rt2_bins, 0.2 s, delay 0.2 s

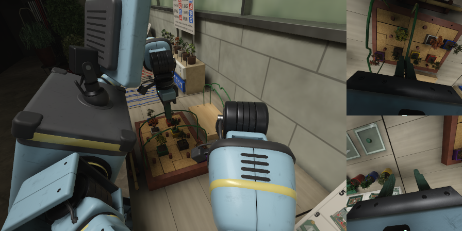R 413 -299 191, 0 0 -100, 2 100 0, 51. L 352 52 212, 0 -1 -100, 1 100 -1, 4. Base. Camera 224 -518 601, 21 80 -56, 95 -30 -8

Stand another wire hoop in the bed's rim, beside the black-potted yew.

0 128 128 128 128 128 128 137 128 128 124 128 128 128 255 128 128 128
